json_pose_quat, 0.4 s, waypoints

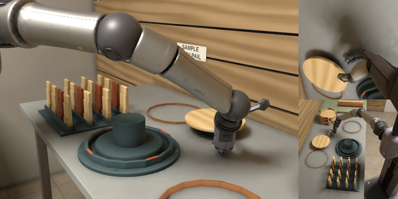R 404 -572 39, 88 44 -20, -18 -9 -98, 39, tips 13 13 105, 20 65 106, 5 66 105, -9 34 56. Base. Camera -395 -772 380, 84 46 -29, 48 -88 0
{"arm": {"position": [0.404, -0.572, 0.039], "rotation": [0.537, -0.659, 0.409, -0.331], "gripper": 0.039, "thumb": [0.013, 0.013, 0.105], "index": [0.020, 0.065, 0.106], "middle": [0.005, 0.066, 0.105], "ring": [-0.009, 0.034, 0.056]}, "base": [0.000, 0.000, 0.000]}

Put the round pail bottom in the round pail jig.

{"arm": {"position": [0.431, -0.558, 0.038], "rotation": [0.532, -0.660, 0.412, -0.334], "gripper": 0.026, "thumb": [0.013, 0.021, 0.105], "index": [0.020, 0.057, 0.106], "middle": [0.005, 0.059, 0.105], "ring": [-0.008, 0.034, 0.056]}}
